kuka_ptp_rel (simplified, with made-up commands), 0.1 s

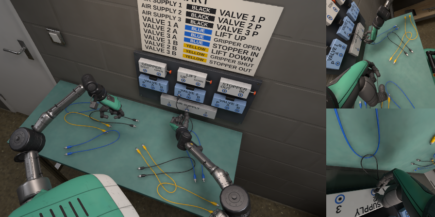R joints 114 38 -114 93 40 -29 -67, 724 -98 123, 100 -1 -1, -1 59 -81, 19, tips 15 31 124, 23 63 125, 6 68 126, -10 40 66, -22 39 60. L joints 112 49 -77 84 107 -95 -19, 530 212 221, -24 21 -95, -47 83 30, 12, tips 17 -28 106, 17 -67 108, 7 -43 74, -10 -41 66, -21 -39 60. Torso joints 178. Base. Camera 52 -222 1104, 56 20 -80, 33 -94 -1

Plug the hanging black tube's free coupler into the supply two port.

R: GRIP(12.9)
R: SET_thumb({thumb_x 0.0, thumb_y 1.9, thumb_z 0.0})
R: SET_index({index_x -0.4, index_y -2.7, index_z -0.8})
R: SET_middle({middle_x 1.0, middle_y -4.8, middle_z -1.5})
L: GRIP(12.4)
